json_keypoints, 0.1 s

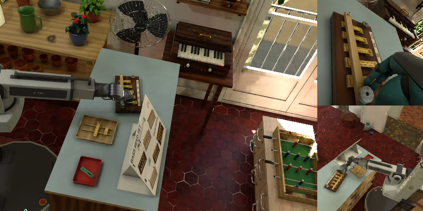R 673 107 69, 0 -2 -100, 64 77 -1, 33, tips 15 24 122, 23 72 123, 6 72 123, -9 31 78, -18 32 70. Base. Camera 529 -1178 1584, 17 63 -75, 98 -10 14
{"arm": {"points": [673.0, 109.4, 188.8, 656.5, 86.9, 69.1, 690.3, 127.8, 68.5], "thumb": [14.9, 23.7, 121.8], "index": [23.4, 71.5, 122.8], "middle": [6.2, 72.0, 123.1], "ring": [-8.8, 31.4, 78.2], "little": [-18.4, 32.3, 70.1]}, "base": [0.0, 0.0, 0.000]}

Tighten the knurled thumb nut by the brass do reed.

{"arm": {"points": [674.0, 107.4, 189.2, 667.7, 81.5, 69.3, 679.8, 133.2, 69.2], "thumb": [15.0, 23.0, 121.8], "index": [23.4, 71.6, 122.8], "ring": [-8.3, 31.6, 77.8], "little": [-18.3, 32.5, 70.8]}, "base": [0.1, 0.1, 0.000]}
